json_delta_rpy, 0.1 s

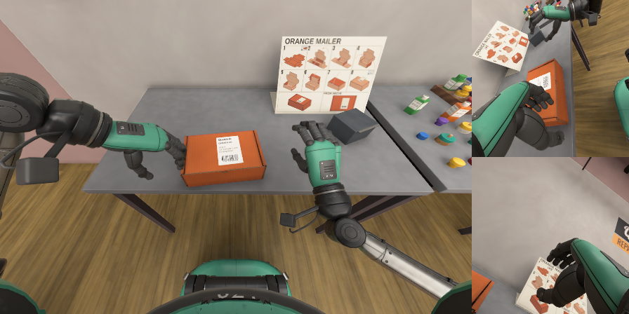R 439 -159 949, 92 13 -38, 37 6 93, 52, tips 15 13 125, 21 80 126, 4 80 126, -13 81 122, -28 83 109. L 350 165 947, -1 2 -100, -46 89 2, 52, tips 15 -13 125, 21 -80 126, 4 -80 125, -12 -80 122, -27 -83 109. Base. Head 0 43. Camera 152 0 1251, 61 0 -79, 0 -100 0

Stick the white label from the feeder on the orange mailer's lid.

{"done": true}
